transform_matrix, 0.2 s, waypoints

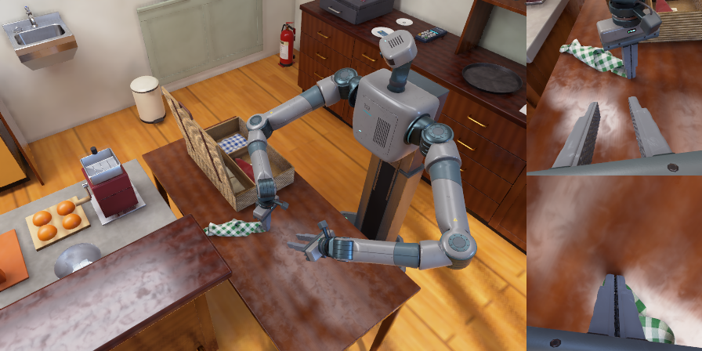R 624 -73 13, 0 -1 -100, 94 35 0, 2. L 636 136 167, 14 -78 -62, -98 -18 0, 41. Base. Camera 1211 782 1403, -39 -58 -71, -82 57 -1
right matrix: -0.351 0.937 -0.002 0.624 0.937 0.351 -0.005 -0.073 -0.004 -0.004 -1.000 0.013; gripper: 0.002
left matrix: 0.108 -0.984 0.142 0.636 -0.606 -0.178 -0.775 0.136 0.788 -0.003 -0.616 0.167; gripper: 0.041
base: 0.000 0.000 0.000

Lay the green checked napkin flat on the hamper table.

right matrix: -0.426 0.905 -0.006 0.623 0.905 0.426 0.001 -0.073 0.003 -0.006 -1.000 0.048; gripper: 0.003
left matrix: 0.110 -0.984 0.141 0.622 -0.609 -0.179 -0.773 0.143 0.786 -0.001 -0.619 0.171
base: 0.000 -0.001 0.000
